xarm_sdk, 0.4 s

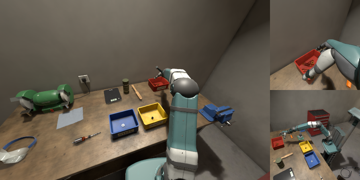R 804 -159 1122, 56 33 -76, 60 -79 10, 71, tips 15 -12 123, 15 106 123, 6 43 74. Base. Camera 25 164 1597, 77 -8 -64, -10 -99 0
arm.set_servo_cartesian([804.3, -158.8, 1122.2, 172.5, -39.9, 42.2])
arm.set_gripper_position(633)
arm.move_thumb(15.1, -11.9, 122.7)
arm.move_index(15.1, 105.9, 123.5)
arm.move_middle(6.3, 43.2, 74.1)
base.move(0.0, 0.0, 0.0)

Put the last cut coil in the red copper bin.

finish()
